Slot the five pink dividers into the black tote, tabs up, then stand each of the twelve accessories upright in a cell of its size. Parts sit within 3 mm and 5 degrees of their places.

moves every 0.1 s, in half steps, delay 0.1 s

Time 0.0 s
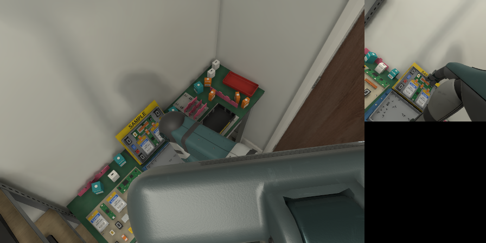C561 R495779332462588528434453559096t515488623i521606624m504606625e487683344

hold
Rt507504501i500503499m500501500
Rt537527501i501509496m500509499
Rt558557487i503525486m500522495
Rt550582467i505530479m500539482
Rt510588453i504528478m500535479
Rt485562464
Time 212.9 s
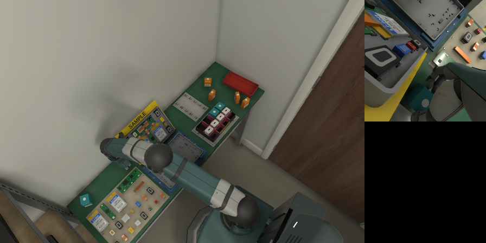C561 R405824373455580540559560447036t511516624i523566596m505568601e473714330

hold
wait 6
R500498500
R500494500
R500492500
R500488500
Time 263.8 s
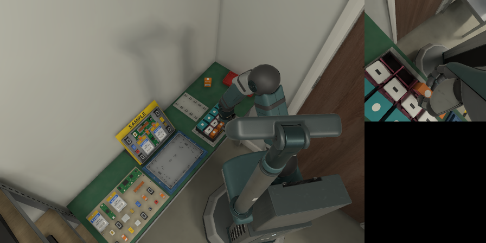C561 R536814417453581536564559451014t517546620i523574601m505577607e558674379

R501514498
R500510500
R500508500
hold
hold
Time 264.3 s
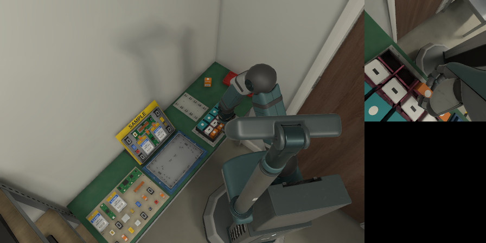C561 R536817416453581536564559451014t517546620i523574601m505577607e557675381

hold
Rt499491503i500499500m500499500
Rt500491503i500499500m500499500
Rt500491503i500501500m500501500
Rt499491503i500501500m500501500
Rt498491502
Rt498496501
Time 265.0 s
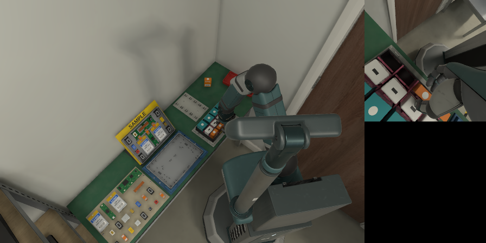C561 R536817416453581536564559451026t516534624i523574601m505577607e557675381

Rt499500500
Rt500502500
Rt500502500
Rt500502500
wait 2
R503482503500498500500
R511466510500496500500
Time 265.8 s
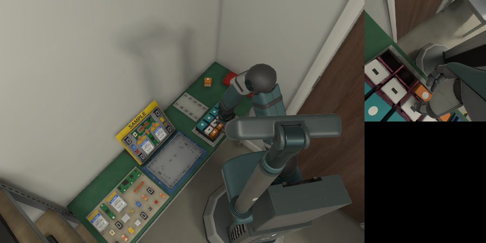C561 R537816417453581535564559451026t515534624i523574601m505577607e558675380

R525464536500486500500
R542476568500476500500
R557488603499462502500
R567496623501452503500
R573500630502446501500
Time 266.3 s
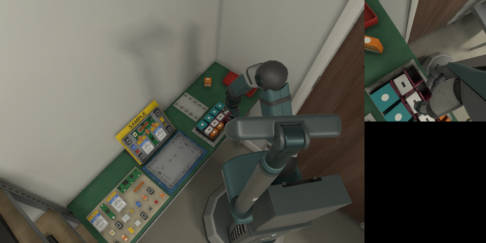C561 R548810436445580522574560469026t515534624i523574601m505577607e568675386

R572502632502442501500
R566502625502442501500
R558504612502446501500
R540508578502462501500
R523512542502478501500
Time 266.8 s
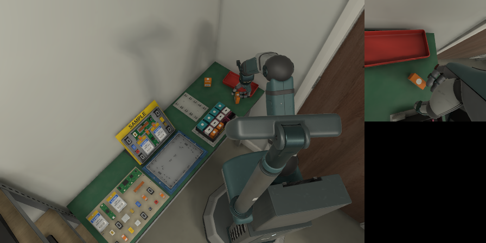C561 R563811464440580495580560506026t515534624i523574601m505577607e578687400

R509508516
R501504504
R499500502500500500500
R498500499
hold
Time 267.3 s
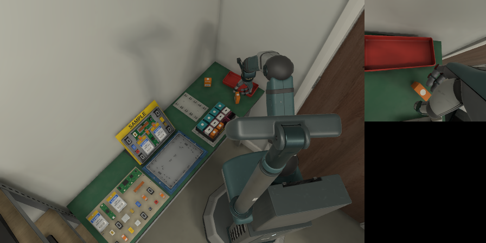C561 R564812466440580492579560509026t515534624i523574601m505577607e578689402

hold
hold
R500514500500502500500
R501528498
R501534498500502500500
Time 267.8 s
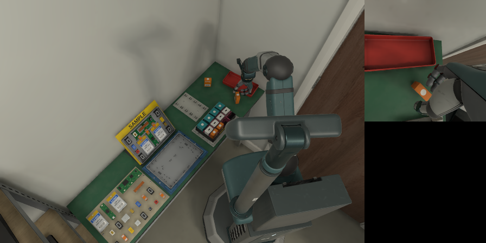C561 R564815466440580493579560509026t515534624i523574601m505577607e578691403

R500530500
R496520501
R494512500500498500500
R494506500
R498502499
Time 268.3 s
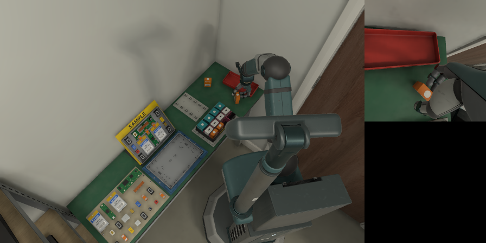C561 R563820465440580493579560509026t515534624i523574601m505577607e578694405

hold
hold
Rt500506499
Rt501509497
Rt501509497
Rt501509497
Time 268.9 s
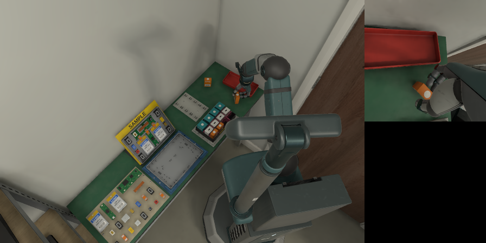C561 R563820465440580493579560509019t516542622i523574601m505577607e578694405

Rt501509496
Rt502509496
Rt502508496
Rt501508496
Rt501508496i500499500
